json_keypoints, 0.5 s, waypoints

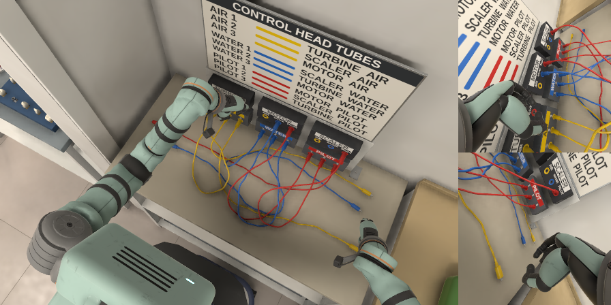R 423 -353 102, 5 -22 -97, 96 29 -2, 8, tips 15 25 90, 15 54 92, 5 36 62. L 534 111 216, 7 10 -99, -78 62 1, 8, tips 15 -25 91, 15 -54 91, 5 -37 62. Base. Camera 99 -122 1130, 34 19 -92, 47 -88 -1
{"right": {"points": [417.3, -327.0, 218.6, 410.1, -357.4, 101.9, 436.5, -349.5, 101.5], "thumb": [14.6, 25.1, 90.4], "index": [14.6, 54.2, 91.5], "middle": [5.1, 36.3, 62.2]}, "left": {"points": [525.6, 97.9, 334.8, 522.9, 119.2, 215.9, 544.6, 101.8, 215.5], "thumb": [14.6, -25.3, 90.6], "index": [14.6, -54.4, 91.5], "middle": [5.3, -36.9, 62.3]}, "base": [0.0, 0.0, 0.000]}

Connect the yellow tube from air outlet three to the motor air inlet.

{"right": {"points": [422.0, -320.0, 156.3, 403.0, -347.1, 40.1, 430.4, -352.0, 40.1], "thumb": [14.6, 24.9, 90.2], "index": [14.3, 54.1, 91.6], "middle": [5.2, 36.4, 61.7]}, "left": {"points": [522.9, 121.1, 334.4, 516.9, 144.1, 216.0, 542.5, 133.9, 215.9], "thumb": [14.6, -25.1, 90.8], "index": [14.1, -54.4, 92.0], "middle": [5.2, -36.6, 62.0]}}
